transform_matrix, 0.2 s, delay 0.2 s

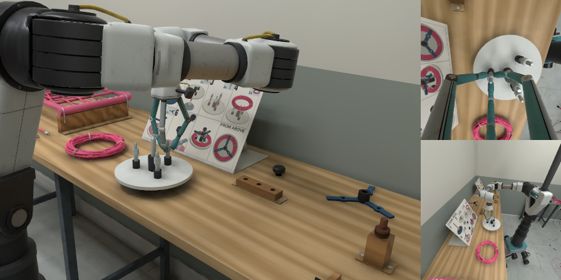R 503 -47 93, 0 0 -100, -77 63 0, 18, tips 0 -15 199, 13 8 199, -13 8 199. Camera -394 -666 522, 83 44 -35, 48 -88 2
matrix: -0.633 -0.774 0.003 0.503 -0.774 0.633 -0.001 -0.047 -0.002 -0.003 -1.000 0.093; gripper: 0.018; thumb: 0.000 -0.015 0.199; index: 0.013 0.008 0.199; middle: -0.013 0.008 0.199

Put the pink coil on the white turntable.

matrix: -0.633 -0.774 0.004 0.506 -0.774 0.633 0.000 -0.029 -0.002 -0.003 -1.000 0.149; gripper: 0.034; thumb: 0.000 -0.025 0.199; index: 0.022 0.013 0.199; middle: -0.022 0.013 0.199
